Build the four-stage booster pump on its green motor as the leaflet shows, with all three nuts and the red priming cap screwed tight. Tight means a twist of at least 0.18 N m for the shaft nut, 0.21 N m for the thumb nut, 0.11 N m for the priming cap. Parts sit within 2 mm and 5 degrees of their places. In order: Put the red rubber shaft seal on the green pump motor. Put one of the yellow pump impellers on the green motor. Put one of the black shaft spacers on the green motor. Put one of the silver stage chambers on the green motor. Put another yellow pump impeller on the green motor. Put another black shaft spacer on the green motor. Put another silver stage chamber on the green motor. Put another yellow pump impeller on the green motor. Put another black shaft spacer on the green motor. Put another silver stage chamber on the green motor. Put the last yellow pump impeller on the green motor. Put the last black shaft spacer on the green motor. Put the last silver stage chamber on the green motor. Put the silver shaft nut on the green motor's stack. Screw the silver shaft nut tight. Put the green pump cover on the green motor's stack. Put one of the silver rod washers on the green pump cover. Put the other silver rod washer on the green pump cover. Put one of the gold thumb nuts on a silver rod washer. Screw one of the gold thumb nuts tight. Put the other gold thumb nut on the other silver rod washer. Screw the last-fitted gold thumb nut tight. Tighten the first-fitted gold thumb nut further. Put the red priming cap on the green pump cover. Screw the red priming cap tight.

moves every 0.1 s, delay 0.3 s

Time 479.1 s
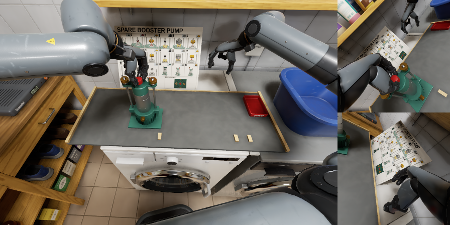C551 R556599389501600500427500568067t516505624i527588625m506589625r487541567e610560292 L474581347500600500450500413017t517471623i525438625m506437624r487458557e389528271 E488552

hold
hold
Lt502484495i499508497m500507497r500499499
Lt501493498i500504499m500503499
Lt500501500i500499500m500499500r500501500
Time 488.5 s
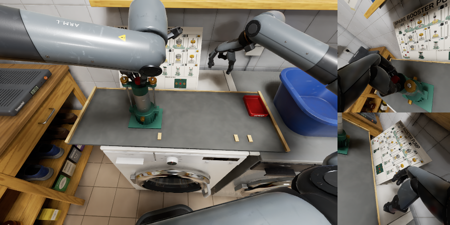C551 R556599389501600500427500568067t516505624i527588625m506589625r487541567e610559292 L473581348500600501570501429021t517476623i525438625m506438625r487460567e412519286 E488552

L500500498500554499500t501486496i499510497m500508497r500500497
L500500498500554499500t501484496r500500497
L500500498500552499500i499511496m500509497r500500497e476510478
L500500498500550499500r500500497
L499500499500547499500
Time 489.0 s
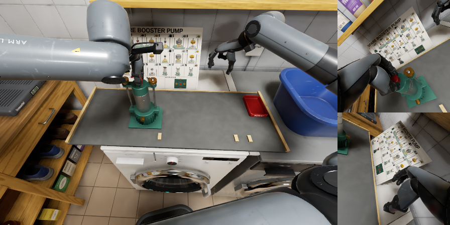C551 R556599389501600500427500568067t516505624i527588625m506589625r487541567e610560292 L474581347500600500498500400017t517472623i525439625m506438624r487460562e396523277 E488552

L499500499500544499500r500499498
L499500499500532499500
L500500500500515499500
Lt501484495m500508496r500499499
hold
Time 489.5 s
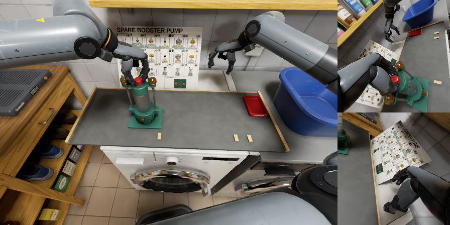C551 R556599389500600500427500568067t516505624i527588625m506589625r487541567e610560293 L473581347500600501422500438017t517473623i525439625m506439625r487459558e388529271 E488552

hold
Lt501489498i499507498m500505498r500499499
L499499499
L498500499
Lt501489497
Lt501488497i499509497m500507497
Lt501486496i499510497m500508497
Lt501484495i499511496m500509496
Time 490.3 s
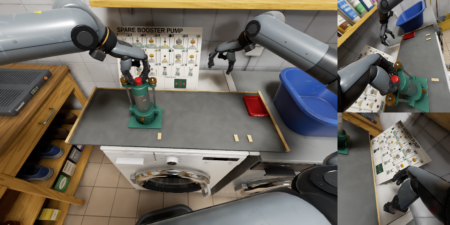C551 R556599389500600500427500568067t516505624i527588625m506589625r487541567e610560292 L473581347500600500418500443017t517472623i525439625m506438625r486457557e388530271 E488552

L499500500t501489497i499508497m500506497
Lt500497499i500502499m500502499
Lt500501500i500499500m500499500
Lt500501500i500499500m500498500
Lt500502500i500498500m500498500
Lt500503500i500498500m500498500
Lt500506500i501493500m500493500r500501502
Lt500504500i501492499r500501505
Lt500501500i501494499m500496500r500501505
Li500498500r500501505
L500500500500496500500r500501505
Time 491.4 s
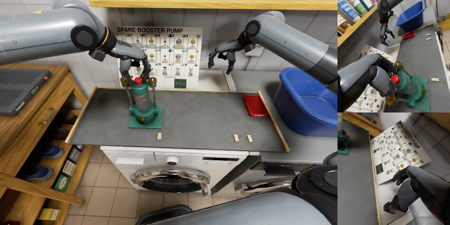C551 R556599389501600500427500568067t516505624i527588625m506589625r487541567e610560292 L473581347500600500418500443029t517477623i525432625m506432625r487458558e389530272 E488552

L500500500499480500500i500501500r500501505
L500500499499464500500i500501500
L501499499500456500500
L501499499501455501500
L501500500501454501500
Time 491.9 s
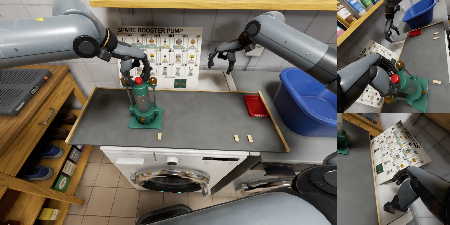C551 R556599389501600500427500568067t516505624i527588625m506589625r487541567e610560292 L473581347500600499431500428031t517477623i526429625m506429625r487460566e388529271 E488552

L500500501500453501500
L500500501500452501500e527490523
L500499501501452501500
L501500500501452501500e538490525
L500500500500454501500
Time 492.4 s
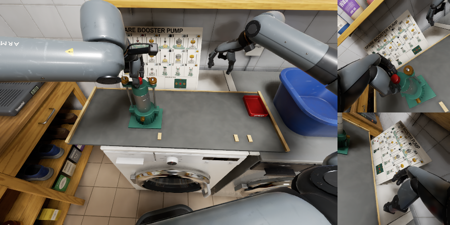C551 R556599389501600500427500568067t516505624i527588625m506589625r487541567e610560293 L473581347501600499510499400031t517477623i526429625m506429625r487460567e394525275 E488552

L500500500499470502500
hold
hold
L499499499500500500500
Lt500499500i500502500m500502500
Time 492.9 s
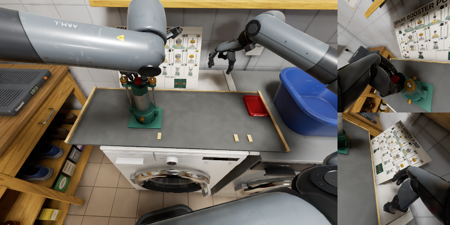C551 R556599389500600500427500568067t516505624i527588625m506589625r487541567e610559292 L473581347500600500573500431031t517477623i526429625m506429625r487460567e410520286 E488552

Lt500496500i500505500m500505500
hold
Lt500496500i500505500m500505500
Lt500497500i500505500m500505500
Lt500502500i500505500m500505500
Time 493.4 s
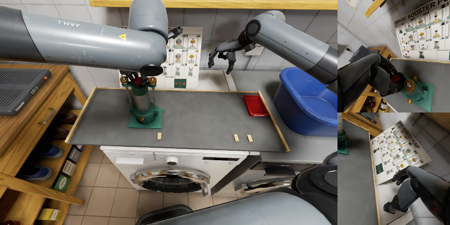C551 R556599389501600500427500568067t516505624i527588625m506589625r487541567e610559292 L473581347500600500573500431026t517475623i525432625m506433625r487460567e411520287 E488552

Li500501500m500505500
Lt500495499i500503499m500502499r500500499
Lt501487497i500506498m500505497r500500497
Lt501483496i499507497m500506496
Lt501488497i500506498m500505497r500500497
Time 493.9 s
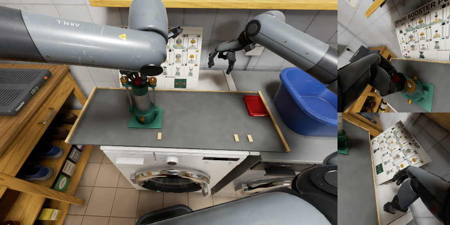C551 R556599389501600500427500568067t516505624i527588625m506589625r487541567e610559292 L473580347500600500573500431021t517475623i525437625m506438625r487460567e411520287 E488552

L500500500500505500500i499507498m500506498r500500497
L500500500500512500500r500500497
L500499499500525499500r500500497
L500500499500538499500e469503480
L500500499500544499500t501488497r500499497
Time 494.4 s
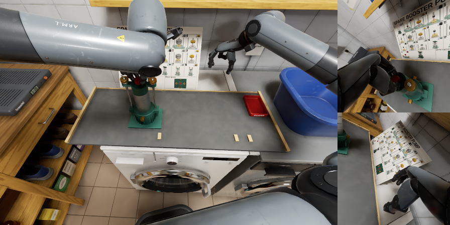C551 R556599389501600500427500568067t516505624i527588625m506589625r487541567e610559293 L473581347500600500569500427018t517472623i525437624m506438624r487460562e411521286 E488552

L500500498500545499500t502486497i499508498m500507497
L500500498500545499500t502484496i499509497m500508497r500499498
L500500498500544499500i499511497r500499498e478507479
L500500498500544499500
L500500498500544499500t501485496r500499499
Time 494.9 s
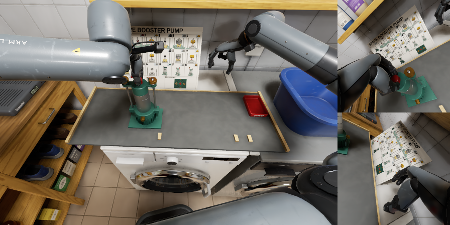C551 R556599389500600500427500568067t516505624i527588625m506589625r487541567e610559292 L473581347500600500503500400017t517472623i525437625m506438624r487459558e396524277 E488552

L499500498500544499500
L499501498500542499500
L500500498500528499500
hold
L500500498499502500500
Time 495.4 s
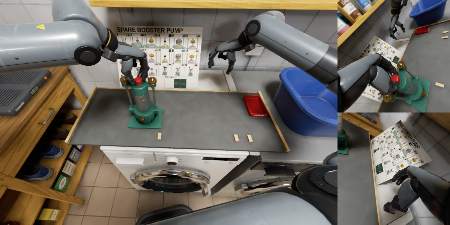C551 R556599389500600500427500568067t516505624i527588625m506589625r487541567e610559292 L473581347500600501428500430017t517471623i525436625m506438625r486457556e388528270 E488552

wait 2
Lt501488497i499509497m500507497
Lt500495499i500503499m500503499
Lt500501500i500499500m500499500
Lt500501500i500499500m500499500
Lt500502500i500498500m500498500
Lt500502500i500498500m500498500
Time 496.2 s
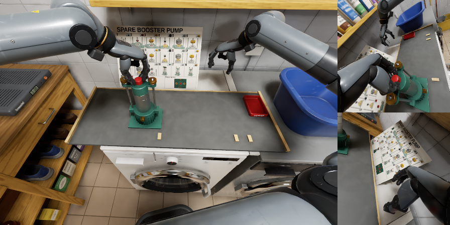C551 R556599389501600500427500568067t516505624i527588625m506589625r487541567e610559292 L473581347500600501417501444019t517472623i525436625m506437625r486457556e388531271 E488552

Lt500505500i501495500m500494500r500500501
Lt500504500i501495499m500493499r500501505
Lt500502500
Li500499500m500498500r500501505
L500500500500498500500m500501500r500501505
L500500500500483500500r500501505
L499500500500466501500m500501500
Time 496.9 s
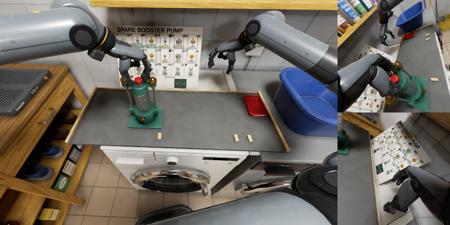C551 R556599389501600500427500568067t516505624i527588625m506589625r487541567e610559293 L473581347500600500418500443031t516477623i526429624m506429624r487458560e388531271 E488552

L500499500500457500500e504485497
L501499500500455500500
L501500500500454500500
L501500501501453501500
L501499502501452501500e528488523
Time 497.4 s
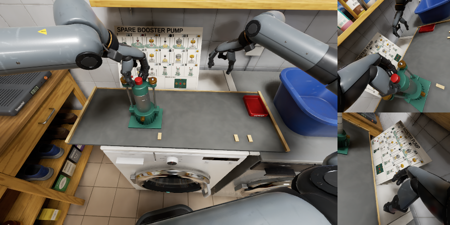C551 R556599389501600500427500568067t516505624i527588625m506589625r487541567e610560293 L473581347500600500448500415031t516477623i526429625m506429624r487459566e389526270 E488552

L500500501500452501500
L500500501500452501500
L500500501500453501500e539491524
L500499500500467502500
L500500499500486502500
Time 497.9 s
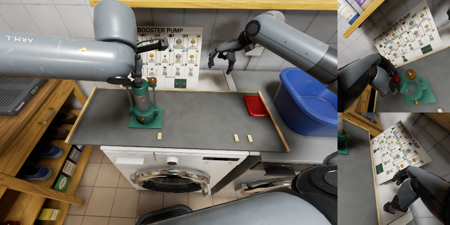C551 R556599389501600500427500568067t516505624i527588625m506589625r487541567e610559293 L473581347501600500533500405031t516477623i526429625m506429624r487459566e400521279 E488552

L500500499
L499500499500499500500
hold
hold
Li500502499m500501500
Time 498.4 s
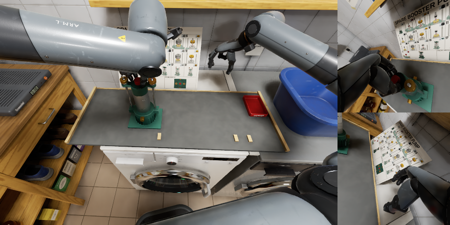C551 R556599389500600500427500568067t516505624i527588625m506589625r487541567e610559292 L473581347500600501572501431031t516477623i526429625m506429624r487459566e411519286 E488552

Lt500496500i499506499m500505500
Li499505500
Lm500505500
Lt500501500i500504500m500505500
Li500505500m500505500
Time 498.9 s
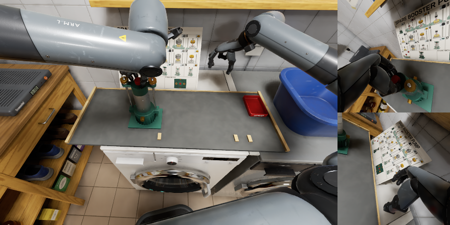C551 R556599389501600500427500568067t516505624i527588625m506589625r487541567e610560292 L473581347500600501573501431026t516475623i525433624m506431625r487459566e412519286 E488552

L499500500i500505500m500505500
L499500500500504500500i500499500m500505500
L500500499500510500500m500506499
L500500499500523499500t501495499i500504499m500502499
L501500499499536499500t501489498i499508498m500504497r500500498
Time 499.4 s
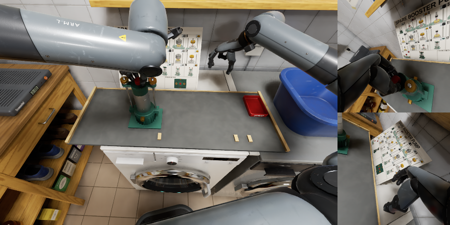C551 R556599389501600500427500568067t516505624i527588625m506589625r487541567e610560292 L473581347500600501572501431021t516476623i525437625m506438625r487459566e412519286 E488552

L501500499500543499500t501485497i499510498m500506497r500500497e468507478
L501500499500544499500t501485496i499510497m500507496
L501499499500544499500t501484496i499511497m500507497r500500497
L501499499500545499500m500508497r500500497e476510480
L501499498500545499500
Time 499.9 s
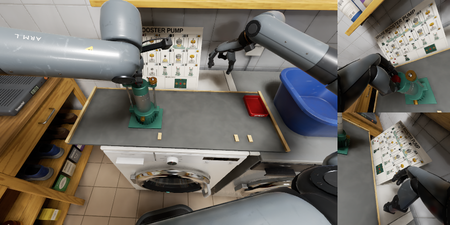C551 R556599389501600500427500568067t516505624i527588625m506589625r487541567e610559292 L473581347500600500523500403017t517473623i525437625m506440624r487459564e401521279 E488552

L501500498500544499500r500500497
L501500498500544499500
L500500498500544499500
L501499498500532499500i499512496r500499498e501507505
hold
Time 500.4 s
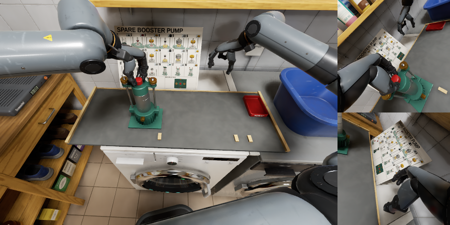C551 R556599389501600500427500568067t516505624i527588625m506589625r487541567e610559292 L473581347500600500444500417017t517472623i525437625m506440625r487459560e389527270 E488552

hold
Lr500499499
Lt502486497i499510497m500507497r500499499
Lt501494499i500505499m500503499
Lt501500500i500499500m500499500r500501501
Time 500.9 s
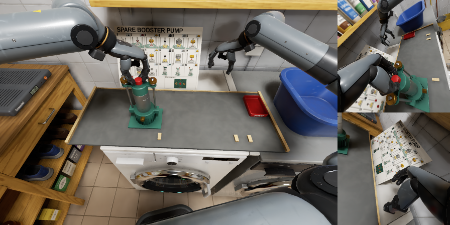C551 R556599389501600500427500568067t516505624i527588625m506589625r487541567e610559292 L473581347500600500418500443017t516472623i525437625m506440625r487458558e389529271 E488552

Lt500501500i500499500r500501501
Lt500502500i500498500m500498500
Lt500502500i500498500m500498500
Lt500504500i500497500m500497500
Lt500504500i501494499m500491499r500501504
Lt500502500m500491499r500501505
Li500497499m500494499r500501506
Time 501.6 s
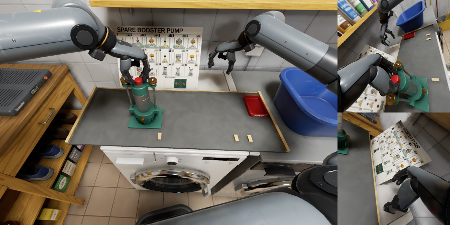C551 R556599389501600500427500568067t516505624i527588625m506589625r487541567e610560292 L473581347500600500418500443023t516475623i525434625m506436625r487458558e389529271 E488552

Lm500499500r500500505
L499500500500488500500
L499500500500471500500r500500502
L500500499500460500500m500501500
L501500499500456500500t501500500r500500501
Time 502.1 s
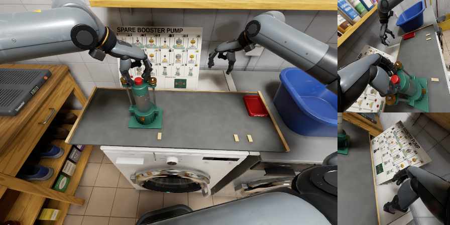C551 R556599389501600500427500568067t516505624i527588625m506589625r487541567e610560292 L473581347500600500419500441032t516477623i526429624m506428624r487460565e389529271 E488552

L501500500500454501500e513489510
L501500501500453501500
L501500501501452501500
L500500501501452501500e531489524
L500500501500452501500
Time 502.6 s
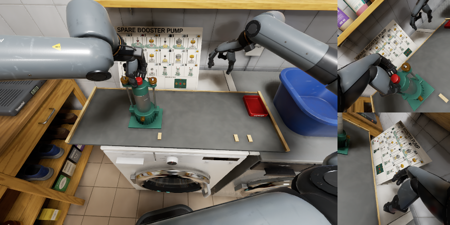C551 R556599389501600500427500568067t516505624i527588625m506589625r487541567e610560293 L473581347500600499483499401031t517477623i526429624m506429624r487460567e391524272 E488552

L500500500500452501500e540491525
L500500500500462502500
L500500500500480502500
hold
hold
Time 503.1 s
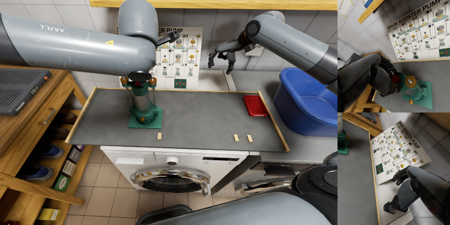C551 R556599389501600500427500568067t516505624i527588625m506589625r487541567e610560293 L473581347501600501565500424031t517477623i526429624m506429624r487459567e407519283 E488552

hold
hold
Lt500495500i500504500m500504500
hold
Lm500504500
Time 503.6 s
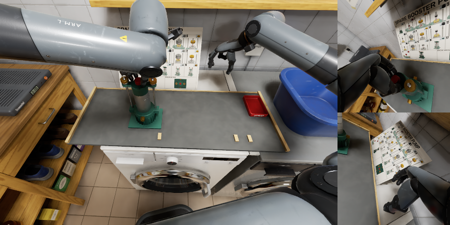C551 R556599389501600500427500568067t516505624i527588625m506589625r487541567e610560292 L473581347500600501573501431031t517477623i526429624m506429624r487459567e412518286 E488552

Lt500501500i500504500m500504500
L500500499m500504500
Li500504500m500505500
Li500504500m500505500
Li500499500m500505500
Lt500497500i500501500m500501500
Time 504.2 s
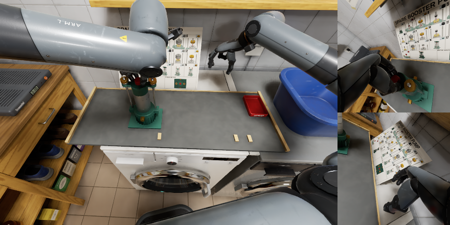C551 R556599389501600500427500568067t516505624i527588625m506589625r487541567e610560292 L473581347500600501573501431023t517475624i525435624m506434624r487459567e412518286 E488552

Lt501490498i500504499m500503498r500500498
Lt501483496i499508498m500506497r500500497
Lt501483495i499509497m500508496
L500500500500502499500t501488497i499507498m500507497r500500497
L499500500500508499500t501489497r500500497
L499500499500518500500
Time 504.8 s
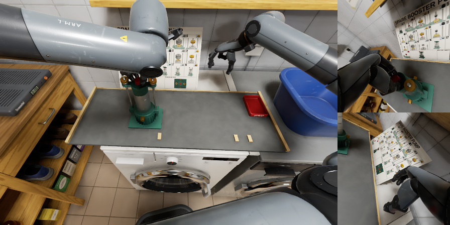C551 R556599389501600500427500568067t516505624i527588625m506589625r487541567e610560292 L473581347500600501573501431018t517472623i525437625m506438624r487459564e412518286 E488552

L500500499500532500500m500506498r500500497e475502484
L500500499499541499500t500487497i499508498m500507498
L500500499500544499500t500485496m500508497r500499497
L500500499500545499500t501484495i499509497m500509496
L500500499500545499500r500499498e474508478
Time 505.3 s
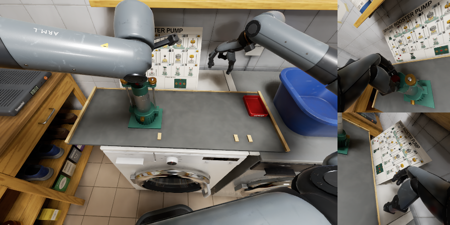C551 R556599389500600500427500568067t516505624i527588625m506589625r487541567e610559292 L473581347500600500544500410018t518472623i525437624m506438624r487459560e406519282 E488552

L500500499500545499500r500499498
L499500499500545499500
L499500499500544499500
L500500499500543499500
L500500499500536499500
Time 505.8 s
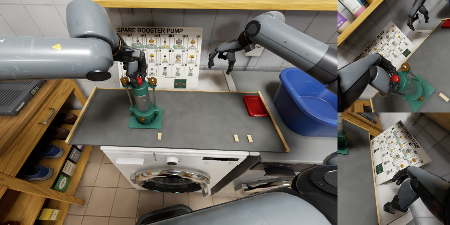C551 R556600389501600500427500568067t516505624i527588625m506589625r487541567e610560292 L473581347500600500462500407017t517471623i525437624m506438624r487458557e391524271 E488552

L500499499500520499500
hold
Lt500489497i499507498m500507497r500499500
Lt499490498m500506498
Lt500494499i500504499m500504499
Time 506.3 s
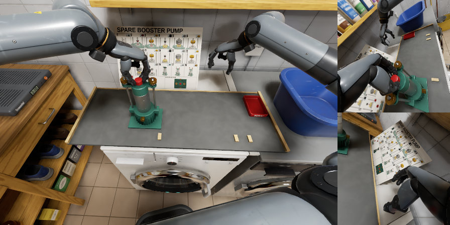C551 R556600389501600500427500568067t516505624i527588625m506589625r487541567e610560292 L473581347500600500417500444017t518471623i525437624m506438624r486458556e389529271 E488552

Lt500499500i500501500m500501500r500501500
Lt501500500i500499500m500499500
Lt501501500i500498500
Lt501501499m500498499
Lt500502500i500498500m500498500
Lt500504500i500496500m500496500
L500500500t500502500i500497500m500497500
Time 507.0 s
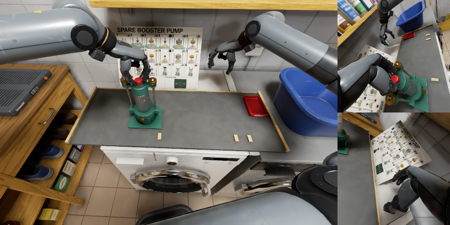C551 R556600389501600500427500568067t516505624i527588625m506589625r487541567e610560292 L473581347500600500418500443021t518473623i525435625m506436625r487458556e389529271 E488552

Li500497500m500497500r500500501
Lm500497500r500501505
L500500500500494500500t499501501r500500506
L500500500500477500500i500499500r500501505e501486493
L500500499500463501500r500501505
L501499499500458501500r500501504
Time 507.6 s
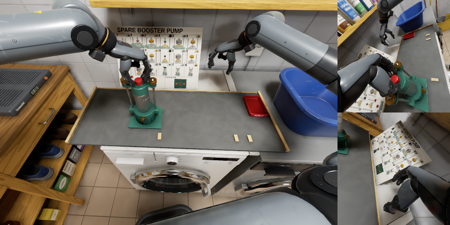C551 R556600389501600500427500568067t516505624i527588625m506589625r487541567e610560293 L473581347500600500418500443028t518476623i526431625m506431625r487458558e389529271 E488552

L501499500500457500500r500501503
L501500500501455500500r500500502
L500500501501453501500
L500500501500452501500e529488523
L501500501500452501500
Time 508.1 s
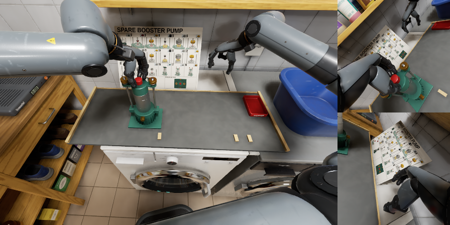C551 R556599389501600500427500568067t516505624i527588625m506589625r487541567e610560293 L473581347500600499467499406031t517477624i526430625m506430625r487460566e391523271 E488552

L501500500500452501500
L500500500500455502500e539492522
L500500500500471502500
L500500499500489501500
hold
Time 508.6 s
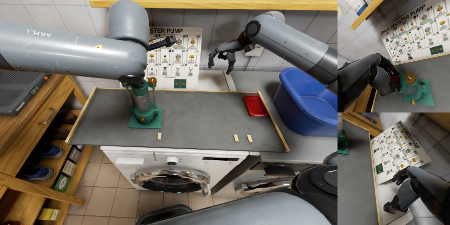C551 R556599389501600500427500568067t516505624i527588625m506589625r487541567e610560293 L473581347501600500552499415031t517477624i526430625m506430625r487460567e406519282 E488552

hold
hold
hold
Lt500494500i500505500m500505500
hold
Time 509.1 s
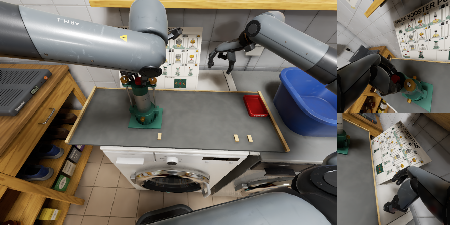C551 R556599389501600500427500568067t516505624i527588625m506589625r487541567e610559293 L474581347500600500572500431031t517477624i526430625m506430625r487460567e413517285 E488552

Lt500494500i500505500m500506500
Lt500499500i500505500m500506500
L500500500500499500500i500505500m500506499
L499500500t500497499i500501500m500501499
Lt501490498i500502499m500503499r500500499
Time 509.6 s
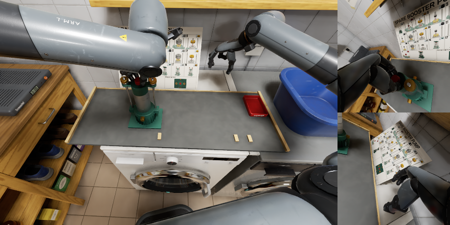C551 R556599389501600500427500568067t516505624i527588625m506589625r487541567e610559292 L473581347500600500572500431022t517473624i525434625m506433625r487460567e413517285 E488552

Lt502483496i500505498m500505498r500500497
Lt502479493i499509497m500508496
Lt502482495i499508498m500508497r500500497
L499500500500503500500t502486496i499507498m500506498r500500497
L499499500500510500500t502484496m500507498r500500497
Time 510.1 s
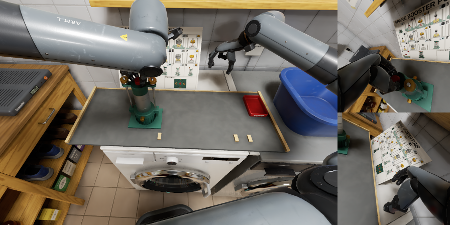C551 R556599389500600500427500568067t516505624i527588625m506589625r487541567e610559293 L473581347500600500573500431018t517471624i525436625m506436625r487459565e413517286 E488552

L499499500500523499500t502485496m500506498r500500497
L499500500500539499500t501484495i499508498m500507497r500500497e468505481
L499500500500551499500t501486496i499507498m500506497
L499500499500555499500t501484495r500499497
L499500499500554499500t502482494i499509497m500507497e468512474
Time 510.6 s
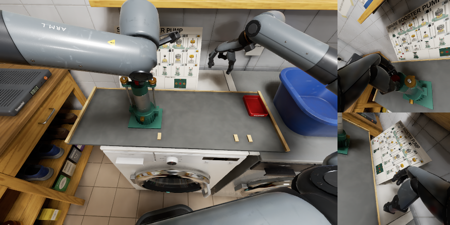C551 R556599389500600500427500568067t516505624i527588625m506589625r487541567e610559293 L473581347500600500553500415017t517471624i525436625m506437625r487459560e408518283 E488552

L499500500500551499500t502481494m500508497
L500499500500548499500t501482495r500499499
L499500500500546499500i499510497
L500500501500545499500
L500499500501533499500e498518507
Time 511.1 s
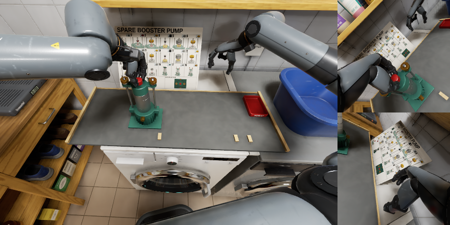C551 R556599389500600500427500568067t516505624i527588625m506589625r487541567e610560293 L473581347500600499460499408017t517470623i525436625m506437624r487458557e391523271 E488552

L500499500500515498500
hold
L501499500500500500500t501488497i499507498m500505498r500499500
hold
hold
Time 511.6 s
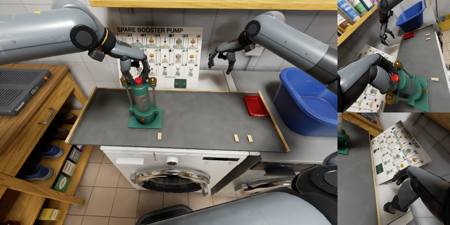C551 R556599389501600500427500568067t516505624i527588625m506589625r487541567e610560292 L473581347501600500417500444017t516470624i525436625m506437625r486458556e389530271 E488552

Lt501494498i500503499m500503499
Lt500499500i500499500m500501500r500501500
Lt500501500m500499500
Lt500501500i500498500m500498500
Lt500501500i500498500m500497500
Lt500503500i500497500m500496500
Lt500506500i500496500m500495500r500501504
Lt500505500r500502506
Lt501502500r500502508
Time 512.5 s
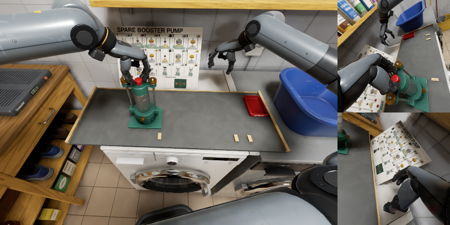C551 R556599389501600500427500568067t516505624i527588625m506589625r487541567e610560293 L473581347500600500418500443022t516473624i525433625m506435625r486458556e389530272 E488552

hold
Lr500500504
hold
L499500500500489500500
L499500500500472500500r500500501
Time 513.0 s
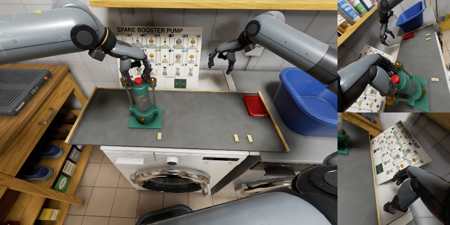C551 R556599389501600500427500568067t516505624i527588625m506589625r487541567e610560293 L473581347500600500418500443031t517478624i526430625m506430625r487460564e389530271 E488552

L500500499500460501500
L502499499500456501500
L502499500500455500500
L501500500501454500500
L500500501501452501500e525489521
